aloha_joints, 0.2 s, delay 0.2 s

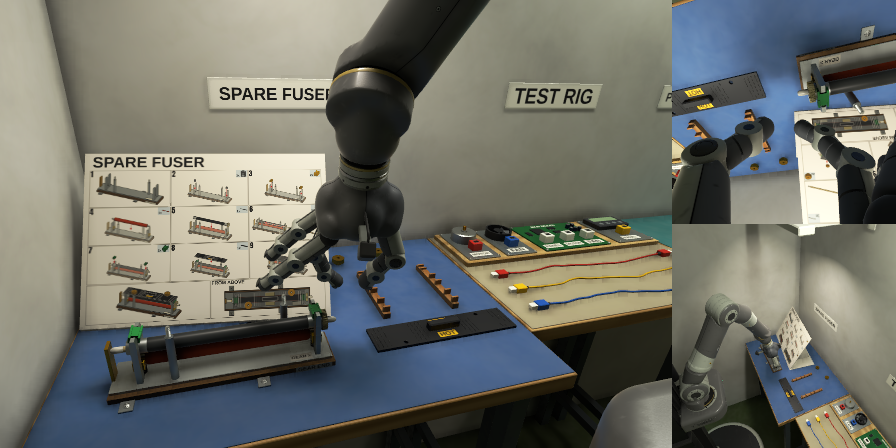R joints -4 27 28 124 -61 33 -11, 522 195 136, 28 -5 -96, 24 97 2, 22, tips 0 -24 176, 30 123 158, 0 22 179, -30 122 159. Torso joints 792. Camera 31 351 440, 89 -23 -39, -24 -97 3
[-0.061, 0.468, 0.494, 2.160, -1.065, 0.577, -0.184, 0.15, 0.000, -0.024, 0.176, 0.030, 0.123, 0.158, 0.000, 0.022, 0.179, -0.030, 0.122, 0.159, 0.792]

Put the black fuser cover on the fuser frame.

[0.055, 0.465, 0.502, 2.101, -0.867, 0.723, -0.156, 0.15, 0.000, -0.024, 0.176, 0.030, 0.125, 0.156, 0.000, 0.022, 0.179, -0.030, 0.124, 0.158, 0.792]
